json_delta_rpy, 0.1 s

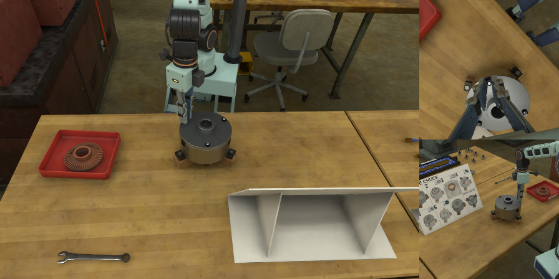R 450 32 1005, 1 0 -100, -95 31 -1, 12. Base. Camera 1079 175 1583, -68 -7 -73, -16 99 6

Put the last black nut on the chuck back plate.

{"arm": {"position": {"x": 0.3, "y": -0.4, "z": -0.1}, "rotation": {"roll": 0.2, "pitch": -0.1, "yaw": -11.9}, "grip": 0.00}}
